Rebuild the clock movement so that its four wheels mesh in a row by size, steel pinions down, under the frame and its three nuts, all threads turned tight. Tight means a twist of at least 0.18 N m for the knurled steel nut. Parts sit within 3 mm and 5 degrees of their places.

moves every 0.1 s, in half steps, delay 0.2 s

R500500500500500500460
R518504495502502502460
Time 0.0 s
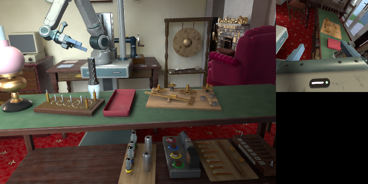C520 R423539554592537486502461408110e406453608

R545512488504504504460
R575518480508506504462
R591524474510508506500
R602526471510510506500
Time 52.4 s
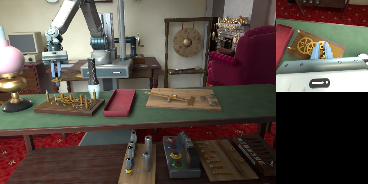C520 R404564479516573434403500476013e424465579

R490506504500502500500
hold
hold
hold
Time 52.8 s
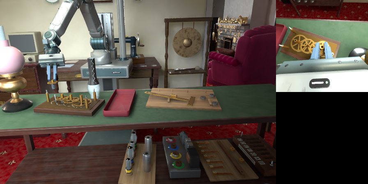C520 R401566480514573433402500479013e422466579

R502518502
R502538502
R502544502
R500536500
R500532502
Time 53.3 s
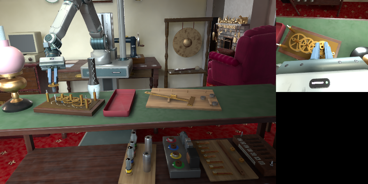C520 R401572480514573433402500479013e421468576

R500528502
R502518500
R502506500
hold
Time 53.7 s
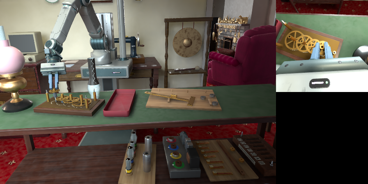C520 R401577480514573433402499480013e420471573

hold
R502514500
R502530500
R502534500
R502526500
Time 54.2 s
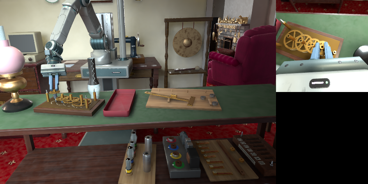C520 R401580480513573433402499479013e420472572

R502512500
hold
hold
R502502500500500498513
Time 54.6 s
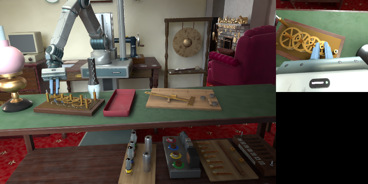C520 R401583480514573433402499479013e420474570

hold
hold
hold
hold
hold
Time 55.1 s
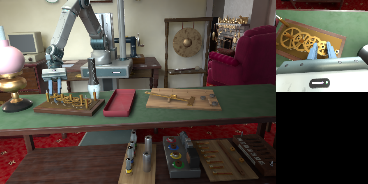C520 R401584480514573433402500479026e420474570

R498472510
R497442518
R503420518
R517420511
R540420496502498500500
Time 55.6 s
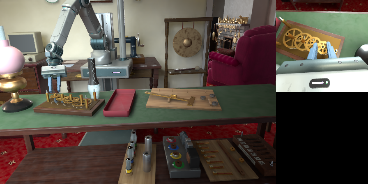C520 R401576482514573433402500479026e420468576

R561420485500496500500
R579426480500496500500
R589434480500496500500
R593438483500496502500
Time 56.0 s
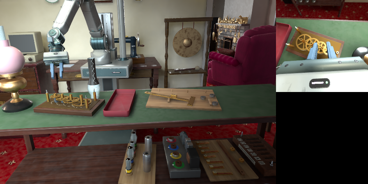C520 R410560481515573433403500478026e426461585

R597442489500494500500
R600448501
R602454511500496500500
R605466525500496500500
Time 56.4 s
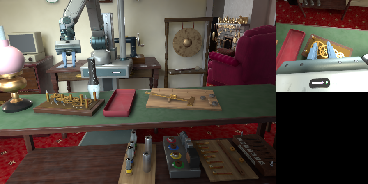C520 R429548479518573434403500474026e436457591

R604480537500494500500
R598496551
R591508563500496500500
R580522574500496500500
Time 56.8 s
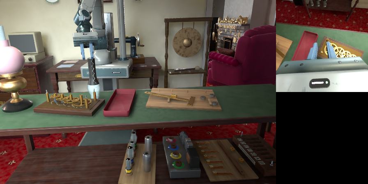C520 R450542485520573435404500471026e443454599

R568530577500494500500
R545526560
R526518537
R515516525
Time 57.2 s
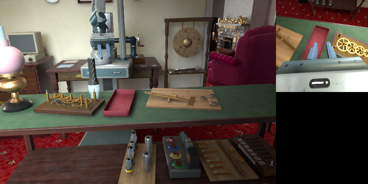C520 R466546499521573435405500468026e442451607

R515514523500498498500
R513514525e468498496
R511518525502498500500e458498492
R513518527e451500488
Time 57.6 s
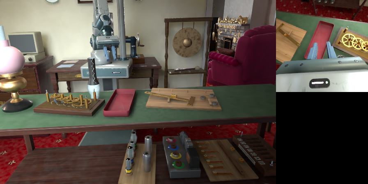C520 R470549505522573435405500468026e438450607

R518518533500498500500e449502487
R524522543e456502490
R522520539498496498500e474502493
R517514527e486502495
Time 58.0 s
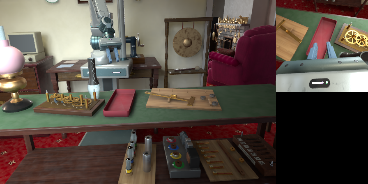C520 R472553511522573436406500467026e429450605

R509508512
hold
hold
hold
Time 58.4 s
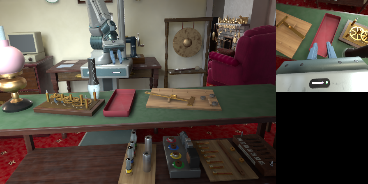C520 R475556516523573436406500466026e427451605

hold
B499500506
B498500518
B497500535
R502500502 B495500551
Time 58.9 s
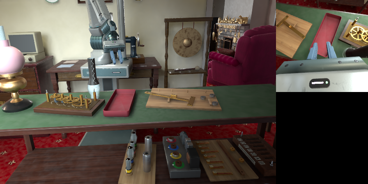C520 R477556516525573436407500464026e428451605

R502500502 B493500563
R502500502 B492500571
R502498502 B492499576
B492499578
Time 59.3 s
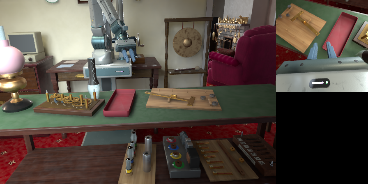C520 R499556528535573441414500450026e436451607

B492499577
B493499571
B494499562
B495500549
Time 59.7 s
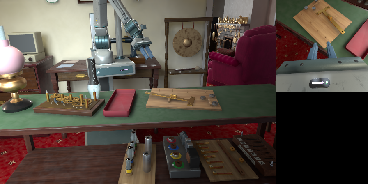C520 R524556549546573450426500432026e445450613

B496500535
R498500499 B498500519
R498500496 B502500511
B510500516
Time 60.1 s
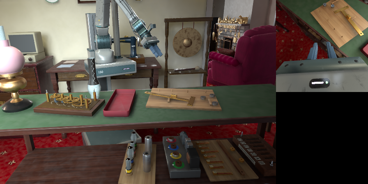C520 R535556562552573455434500425026e450450616

B520500534
R503502499 B530501554
R504502501 B537502567
B540503571
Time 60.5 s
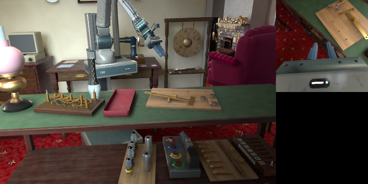C520 R545556563555573459440500420026e456450612

B538502567
R499500501 B532502557
B523501541
R497498500 B513501523
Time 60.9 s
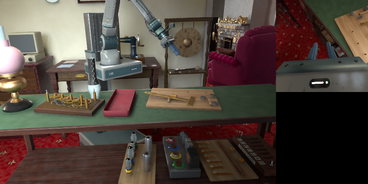C520 R569556573561573470456500410026e472451604

B505500502
R497498497 B505500486
B509500471
R499502496 B516500458
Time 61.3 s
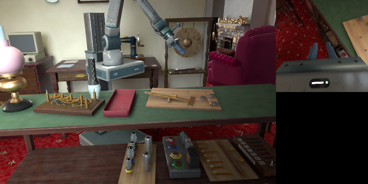C520 R573556575562573472459500409026e476450602

R499502496 B521499447
B525499437
R500500497 B528498429
B531498423
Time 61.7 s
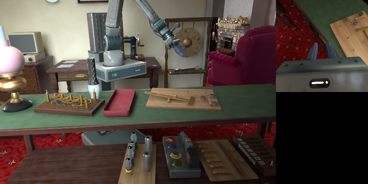C520 R568556551558573464447500415026e475450592

B533498419
B533498418
B532498417
B531498419
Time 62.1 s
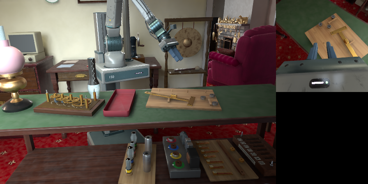C520 R553556515549573452430500429026e472451576

B529498425
B526498433
B523498443
B518499455
